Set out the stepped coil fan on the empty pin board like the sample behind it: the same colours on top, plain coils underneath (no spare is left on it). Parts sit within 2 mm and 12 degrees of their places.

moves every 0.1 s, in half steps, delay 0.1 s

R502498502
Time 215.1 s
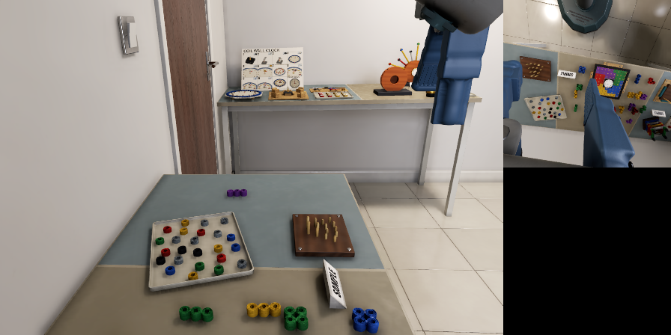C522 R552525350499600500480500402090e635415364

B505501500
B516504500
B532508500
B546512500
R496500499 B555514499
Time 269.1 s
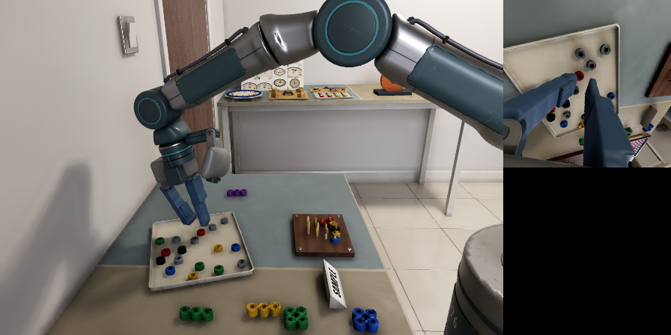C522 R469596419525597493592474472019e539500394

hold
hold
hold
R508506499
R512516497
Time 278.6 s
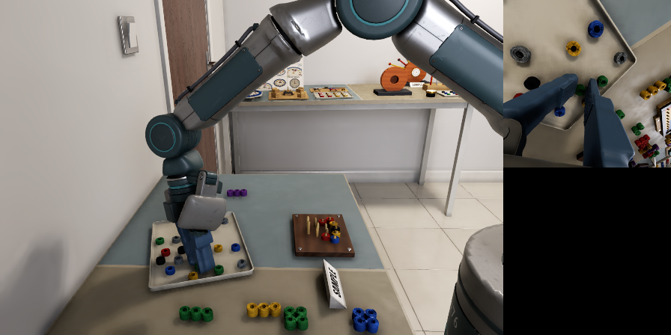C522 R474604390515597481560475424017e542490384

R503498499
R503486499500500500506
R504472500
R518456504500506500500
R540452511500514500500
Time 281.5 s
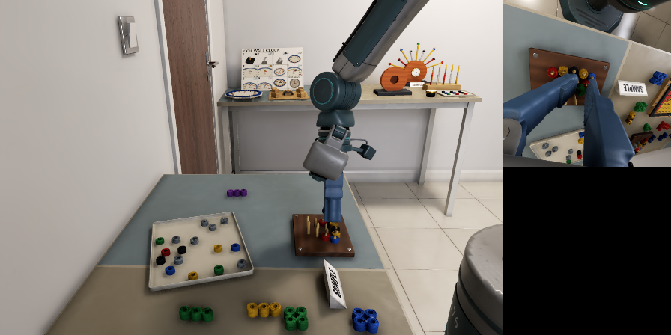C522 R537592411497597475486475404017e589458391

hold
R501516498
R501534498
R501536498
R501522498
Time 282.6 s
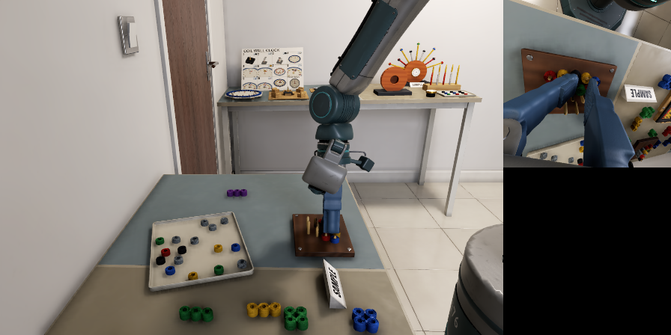C522 R537599411497597476486475404017e584460393

hold
R502490500
R502470501498500500497
R489456497498494500500
R467456486500482500500
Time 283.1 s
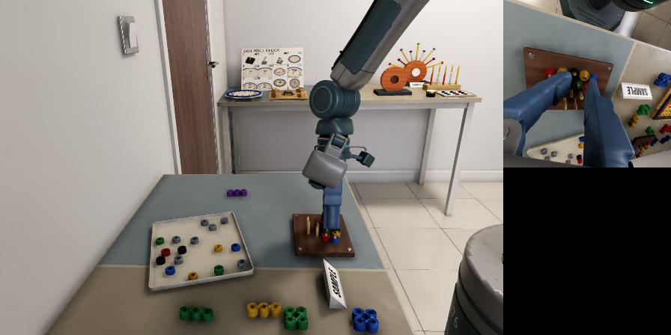C522 R537595411497597475486475404026e586459392

R440466474500462500500
R419478465500442500500
R406488461500430500500
R401494459500426502500
R402498458498426502500
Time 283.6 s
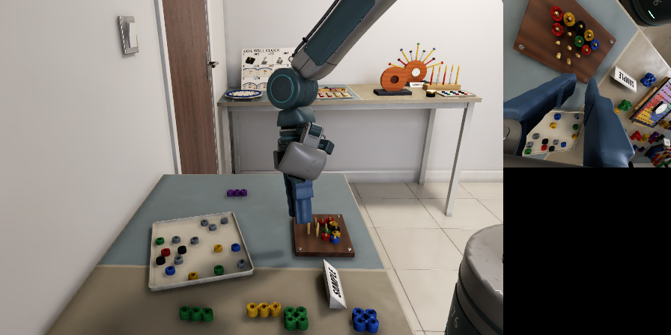C522 R519589404508597477527475407019e579461388

R403502459498426501500
R403508462499428502500
R404512463499428502500
R409518465499428502500
R416526467499426501500
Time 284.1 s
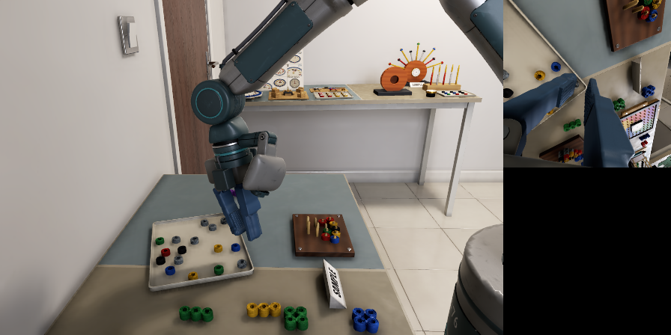C522 R494591394520597485577475442019e559473384

R436530475500438503500
R462530484501456502500
R487520495501476502500
R497510499
hold
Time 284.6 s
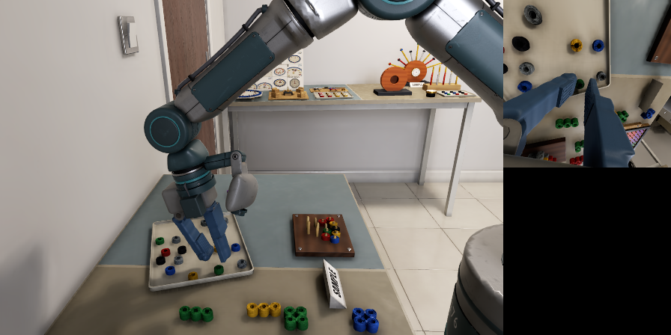C522 R482597390525597494594475478019e546484379

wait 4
R503496501
hold
hold
R503498501
hold
hold
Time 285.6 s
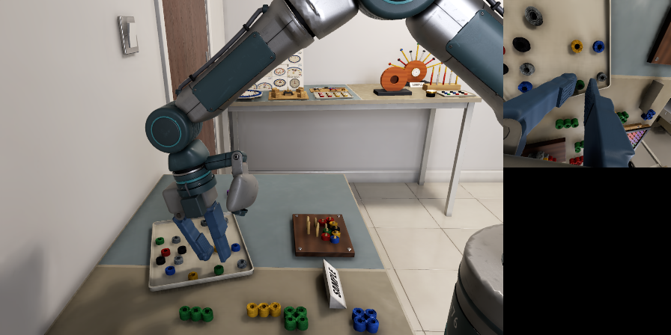C522 R482598390524597494594475477019e546484379

R506508498
R509518497
R509524497
R504524499
R502518499
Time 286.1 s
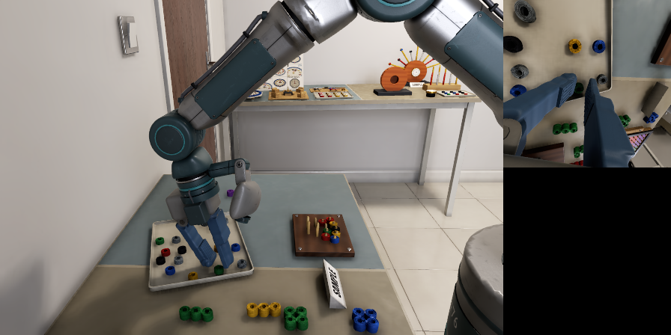C522 R483601390524597494594475477019e545485380

R500512500
hold
R502502499
hold
hold
R504500499500500500494
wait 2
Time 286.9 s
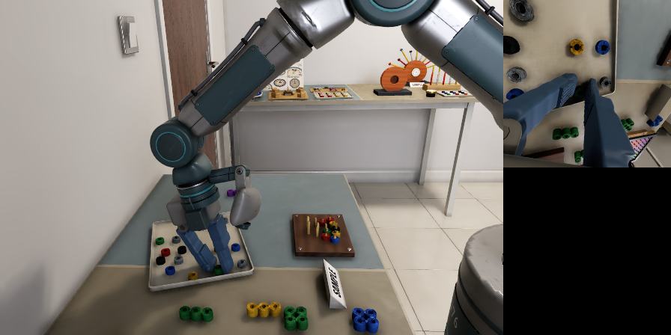C522 R483604390524597495594476477018e544486380

hold
R502494499
R502480499
R512462504500504500500
R531450515500512500500
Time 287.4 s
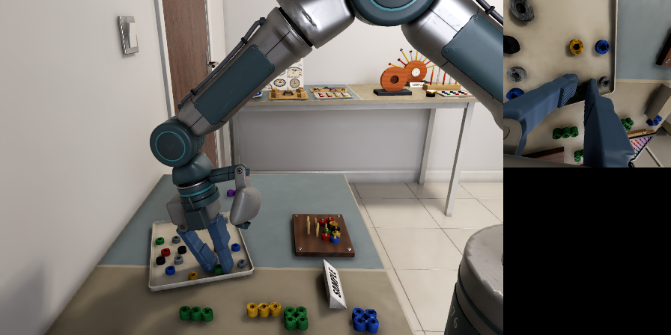C522 R483603390524597494594475477017e545486380

R556450526500524500500
R580456540500538500500
R596464545499546498500
R602472547499548498500
R601480549499548498500
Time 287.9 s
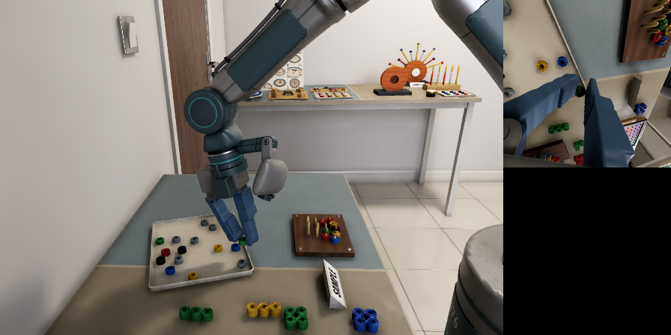C522 R498592397522597489586476456017e558474384

R602484550500548500500
R603490549501546499500
R604492549501546499500
R599500546501546498500
R593504544501548498500
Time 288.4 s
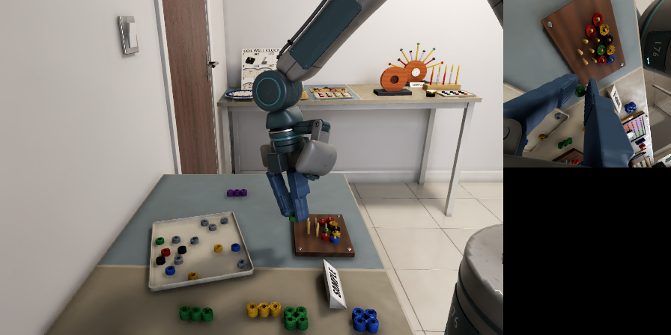C522 R523589410515597481561476425017e576463390

R574512535501540498500
R549516523501528498500
R524514510501514498500
hold
hold
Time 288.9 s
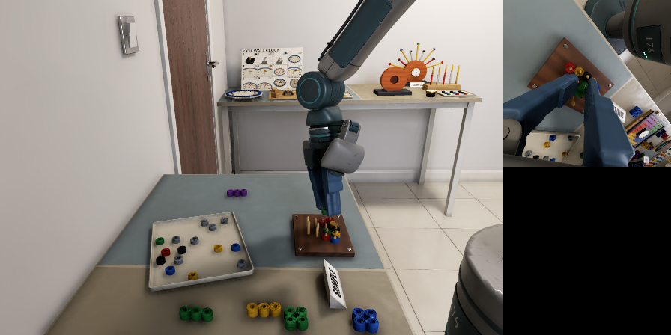C522 R539592418509597477536475410017e585460394

hold
hold
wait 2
R501498496
hold
hold
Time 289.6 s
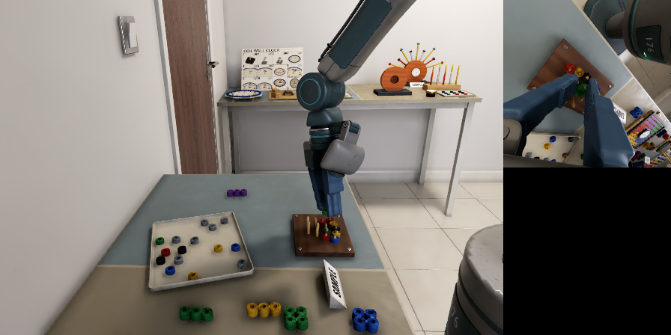C522 R539593417509597477536475410017e584460394

hold
R501516498
R502532499
R502534499
R502522499
hold
